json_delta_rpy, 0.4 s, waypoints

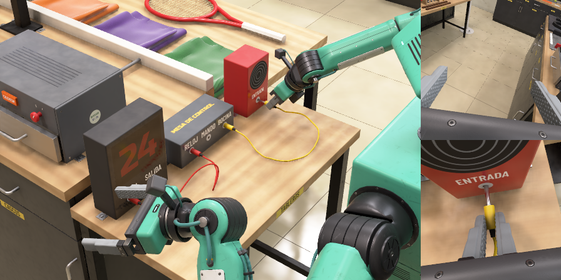R 670 -383 898, 57 0 -82, 0 -100 0, 13. L 407 513 1260, 92 27 -29, 31 -95 9, 110. Base. Camera -247 1037 2040, 50 -62 -60, -78 -62 -2

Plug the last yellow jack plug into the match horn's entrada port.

{"right": {"position": {"x": 5.3, "y": -0.4, "z": 0.1}, "grip": 0.00}, "left": {"position": {"x": 0.1, "y": -0.2, "z": 0.0}, "rotation": {"roll": -0.1, "pitch": 0.0, "yaw": 0.0}}, "base": {"forward": 0.1, "left": 0.0, "turn_left": 0.0}}
